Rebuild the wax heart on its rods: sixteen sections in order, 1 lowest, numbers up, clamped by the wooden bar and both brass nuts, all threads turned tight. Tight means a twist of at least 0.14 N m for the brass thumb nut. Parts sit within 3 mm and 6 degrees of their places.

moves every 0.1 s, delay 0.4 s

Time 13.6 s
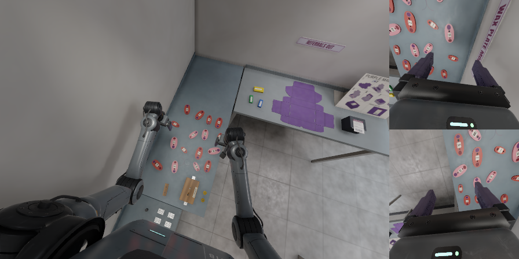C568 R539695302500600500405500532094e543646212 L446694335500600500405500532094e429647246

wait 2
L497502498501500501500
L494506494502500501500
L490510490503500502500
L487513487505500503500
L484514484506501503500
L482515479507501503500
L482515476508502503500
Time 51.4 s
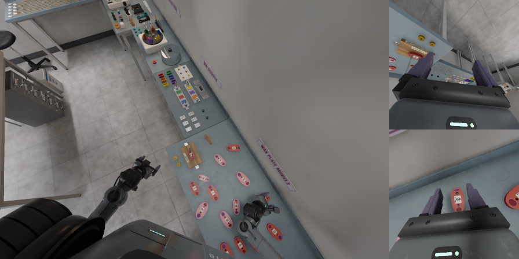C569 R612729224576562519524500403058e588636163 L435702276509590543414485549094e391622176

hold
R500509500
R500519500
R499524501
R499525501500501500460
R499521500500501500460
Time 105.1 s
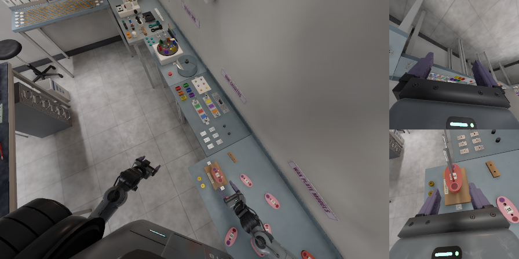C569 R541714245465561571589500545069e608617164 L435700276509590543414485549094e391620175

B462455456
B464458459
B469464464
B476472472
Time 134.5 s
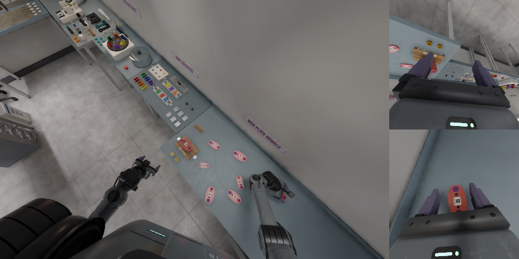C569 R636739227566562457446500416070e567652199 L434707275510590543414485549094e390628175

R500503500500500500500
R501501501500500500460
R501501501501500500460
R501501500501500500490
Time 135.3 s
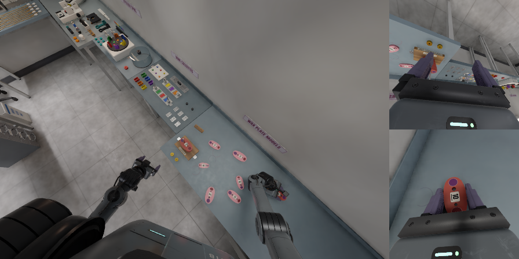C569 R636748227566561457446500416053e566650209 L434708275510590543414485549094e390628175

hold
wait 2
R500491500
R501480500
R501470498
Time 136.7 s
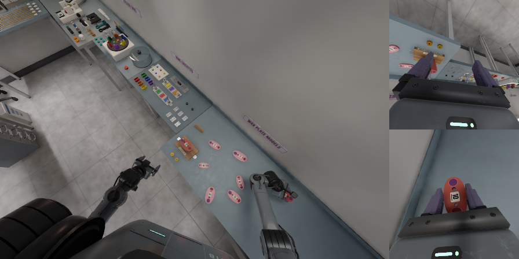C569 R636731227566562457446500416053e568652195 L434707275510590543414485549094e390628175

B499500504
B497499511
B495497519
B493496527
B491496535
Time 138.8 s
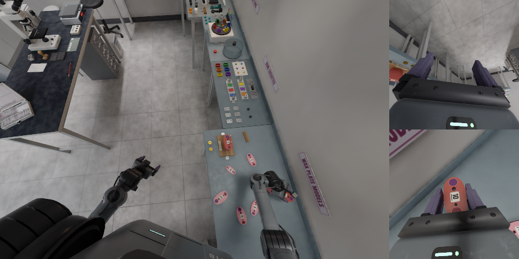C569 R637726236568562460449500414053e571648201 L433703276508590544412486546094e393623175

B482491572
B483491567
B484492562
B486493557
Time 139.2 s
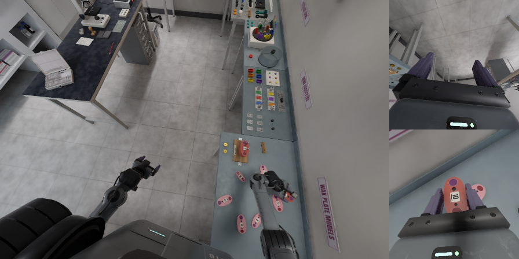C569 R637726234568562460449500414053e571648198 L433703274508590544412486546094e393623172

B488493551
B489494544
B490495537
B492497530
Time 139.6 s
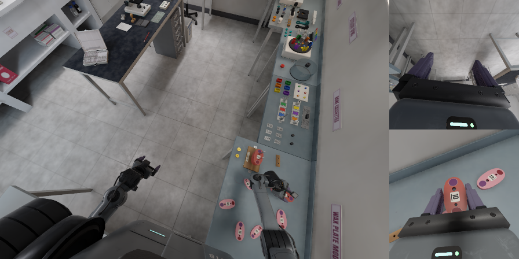C569 R638729236568562460449500414053e572650201 L434705276508590544412486546094e394626174

R500500500 B494498523
B496498515
B498499507
hold
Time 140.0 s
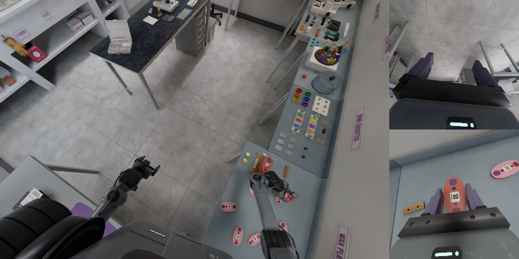C568 R643727230566562457446500416053e575649198 L441704278510590543414486549094e397624176

hold
hold
hold
R500493504500494500500
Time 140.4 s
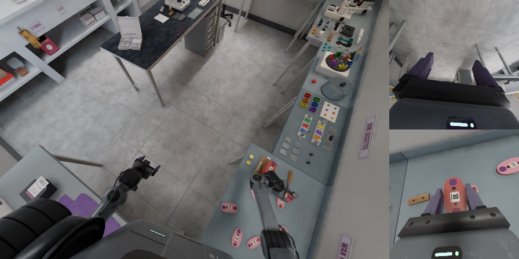C569 R641731231566562458446500416053e573652198 L439708279510590543414485549094e395628179

R499486508500487500500
R499479511500479500500
R498473515500473499500
R497469518500470499500
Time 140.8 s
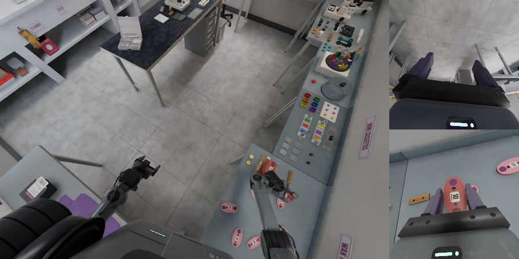C569 R641731231566562458446500416053e574653198 L439708279510590543414485549094e395628179

R496467519500469499500
R496466519500468500500
R495466520500468500500
R494467521501468499500
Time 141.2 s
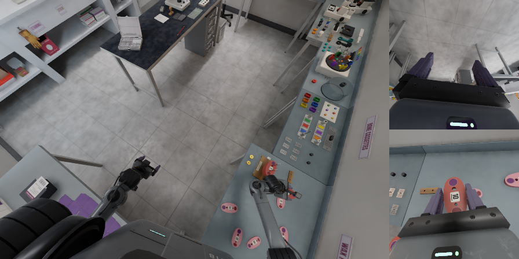C569 R640722236576562479473500404053e578651182 L439708279510590543414485549094e395628179

R492469523501468499500
R487477530500467500500
R482487539500468501500
R478499545500472501500
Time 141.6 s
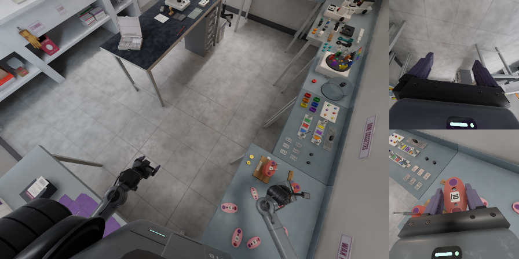C569 R638707244577561516520500402053e590641161 L439708279510590543414486549094e395628179

R477508545500476500500
R482509536501482500500
R489507524501488501500
R496504512500494501500
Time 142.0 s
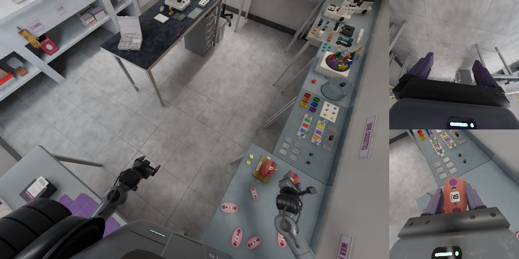C569 R632697257562561550563500423053e604625152 L439708279510590543414486549094e395628179

hold
hold
R501500500
hold
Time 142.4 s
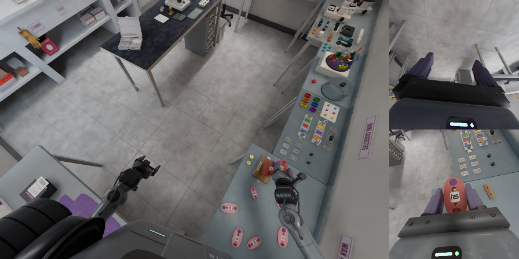C569 R624700273545561565582500443053e607626157 L439708279509590543414485549094e395628179

hold
R500501500
R500502500
R500504501
R500505501
R500505500500500499500
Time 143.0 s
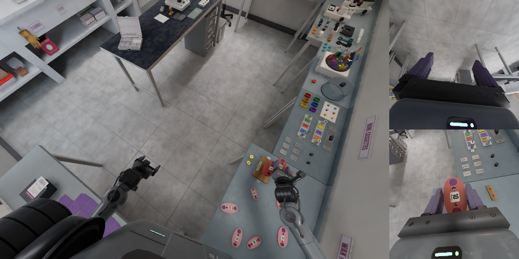C569 R624701274544561566583500444053e607626158 L439708279509590543414485549094e395628179

R499505499500500497500
R499504499500500496500
R499504500501500495500
R499505500501500495500
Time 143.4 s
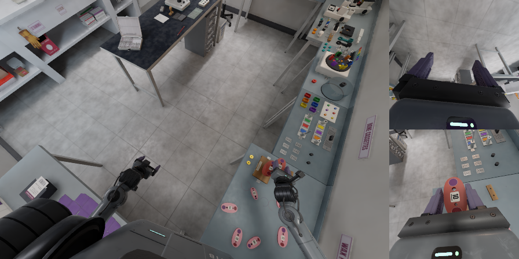C569 R624702274544561566583500444053e607627159 L439708279509590543414485549094e395628179

R499505500501500496500
R499505500501500497500
R499505500
R499505500
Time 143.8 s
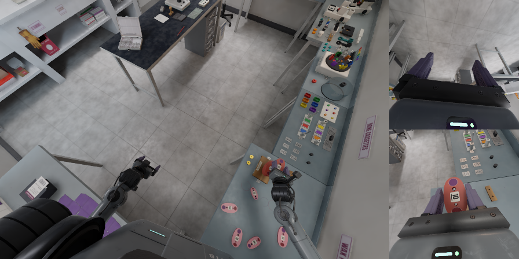C569 R624704274547558566583496445053e604630159 L439708279509590543414485549094e395628179

R499505500
R499506500499500502500
R500506500499500505500
R500504500499500505500
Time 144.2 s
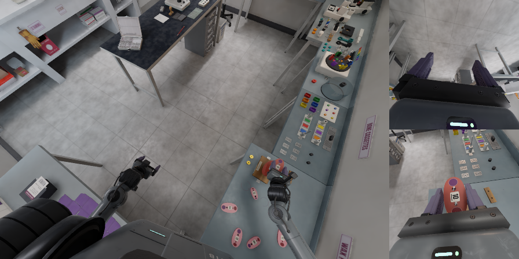C569 R624706274550555567583493444053e602632161 L439708279509590543414485549094e395628179

R500502500
R500501500500500501500
R500500500
hold
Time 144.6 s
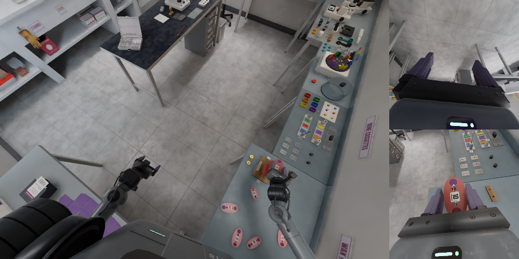C569 R624709274548557567583495445053e602632161 L439708279510590543414485549094e395628179

R500504500500500501500
R501515500499500503500
R500523500499500504500
R500526500
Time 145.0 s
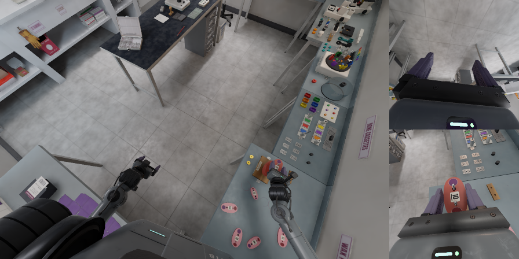C569 R624709274546559566583497445053e603632161 L439708279510590543414485549094e395628179

R500524500
R499519500
R500511500500500500514
hold
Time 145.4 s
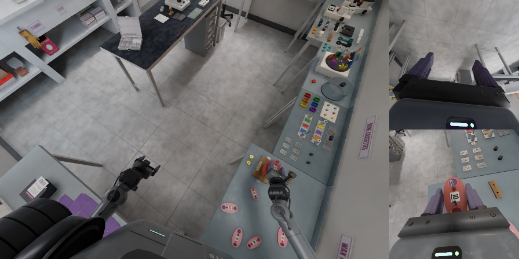C569 R624715274544561566583499445053e601634162 L439708279509590543414485549094e395628179

hold
hold
hold
hold
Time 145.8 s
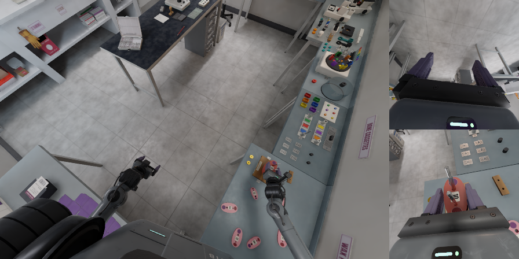C569 R624723274544561566583500445053e598637165 L439707279509590543414485549094e395628179

hold
hold
hold
hold
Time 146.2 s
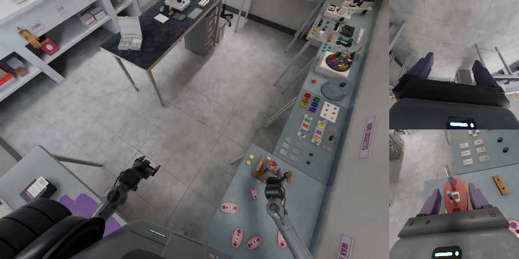C569 R624723274544561566583500445067e598637165 L439708279509590543414485549094e395628179

R495496492e498498491
R489491483
R484486472
R483484465500499500500
R494491458500497500500
R510500454500494500500
R523508456500492500500
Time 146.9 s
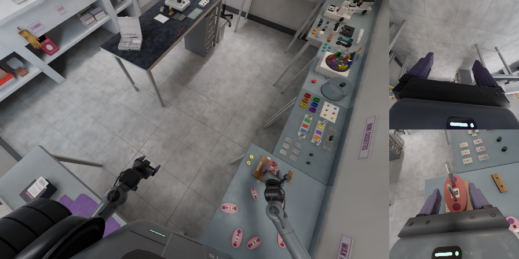C569 R621722270544561566583500445067e598636161 L439708279510590543414485549094e395628179

R530515460500491500500
R531522463501491500500
R531525464500492500500
R528525468500493500500
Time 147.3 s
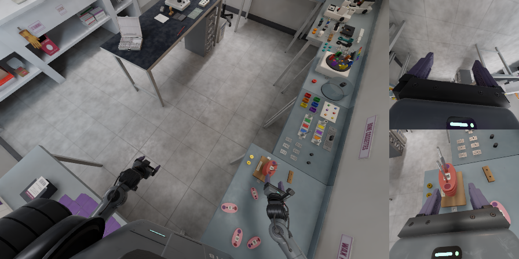C569 R619718253541561568586500449067e603625150 L439708279509590543414485549094e395628179

R524523474500494500500
R517519481500495500500
R511513487499497500500
R505506494
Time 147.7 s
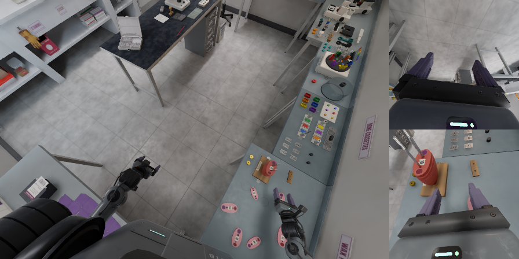C569 R632726235531561573592500461067e608618148 L439708279510590543414485549094e395628179

R502502498
hold
hold
R500509501
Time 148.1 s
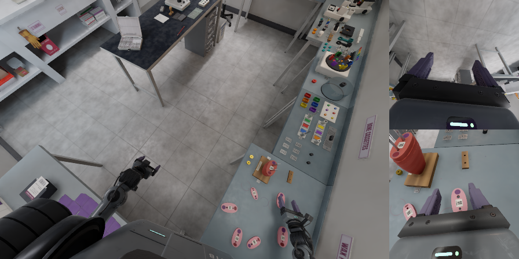C569 R640734227525561575595500468067e606622150 L439708279509590543414485549094e395628179

R500519500
R499524500
R500525500500500500460
R500521500500500500460
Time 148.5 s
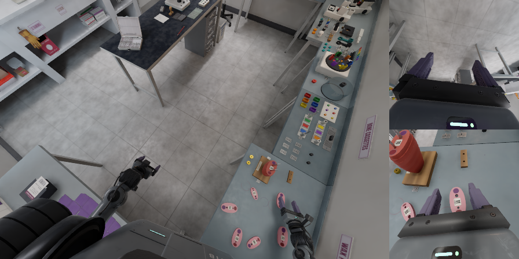C569 R641735226526561575595500468067e606622150 L439708279510590543414485549094e395628179

R500515501500500500460
R500508500
R500502500500500500460
R499502500500500500460
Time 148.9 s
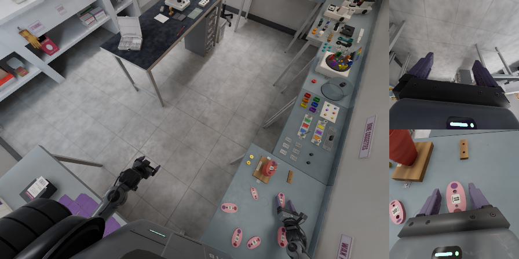C569 R641744226525561575595500468067e601631155 L439708279509590543414485549094e395628179

R499502501500500500490
R499502501500500500490
R499502501500500500490
hold
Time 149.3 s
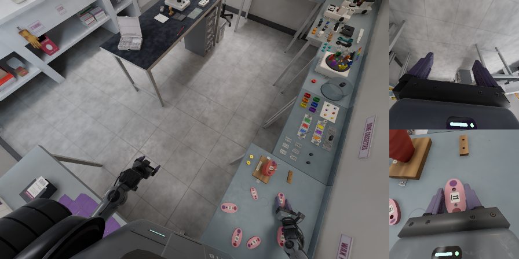C569 R641748226526561575595500468047e598634158 L439708279510590543414485549094e395628179

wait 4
R499491501
R499478502
R500462506500501500500
R497452511500502500500
R493449518500502500500e524460483
R492449524501503500500
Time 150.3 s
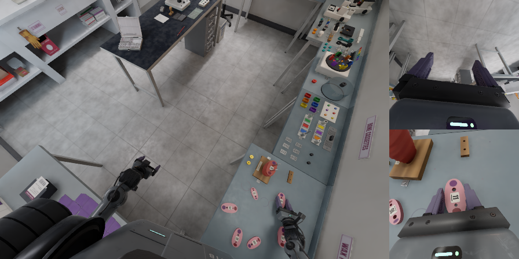C569 R641745226526561575595500468047e599633157 L439707279509590543414485549094e395628179

R490450530501504500500
R489452533501505500500
R488454534501505500500
R487457536501505500500
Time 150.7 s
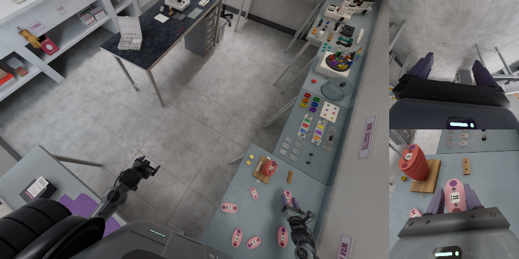C569 R639728231528562574594499465047e610617148 L439707279510590543414485549094e395628179

R485469543500506500500
R483483548500507500500
R482497547501507500500
R484507542501507500500
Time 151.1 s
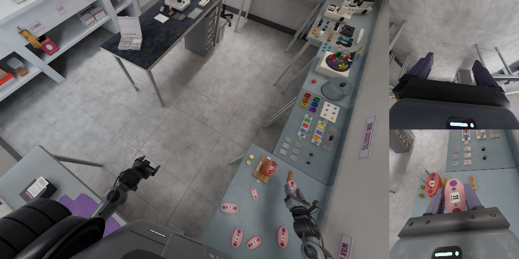C569 R635706244533561572591500458047e618604149 L439707279510590543414485549094e395628179

R487509532500505500500
R491506522500503500500
R497502510
R499501502
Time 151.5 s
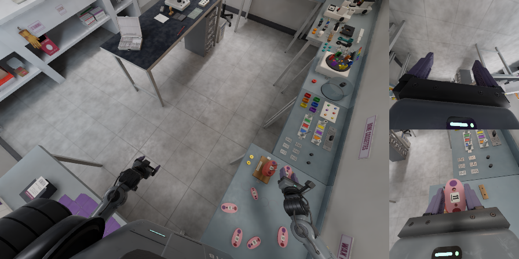C569 R627698266541560568586500448047e615613153 L439707279509590543414485549094e395628179

hold
hold
hold
R501501500
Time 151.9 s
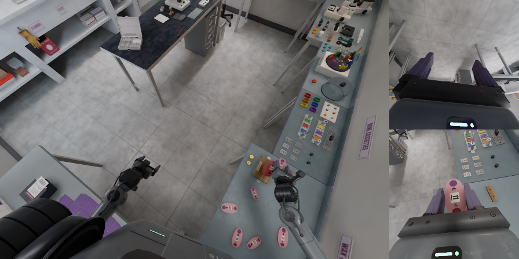C569 R624700274544560566583500445047e608626159 L439707279509590543414485549094e395628179

R501503499
R501504500
R500505500
R500505500500500499500
R499505499500500497500
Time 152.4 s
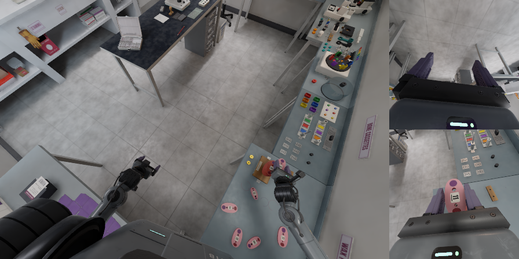C569 R624701274544560566583500445047e608626159 L439707279509590543414485549094e395628179

R499504500501500495500
R498504500501500495500
R499505499501501496500
R499506499501500497500
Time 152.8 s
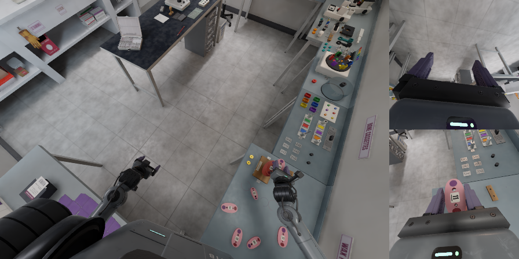C569 R624703274545560566583499445047e607627160 L439707279509590543414485549094e395628179

R498506499500500498500
R499505499
R499505499
R499506499500500501500
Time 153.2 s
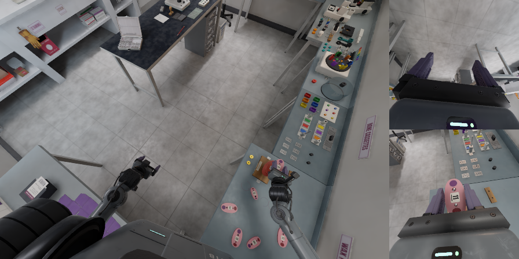C569 R624705274549555567583494444047e604630161 L439707279509590543414485549094e395628179

R499506500499500504500
R500506500499500505500
R500503500499500503500
hold
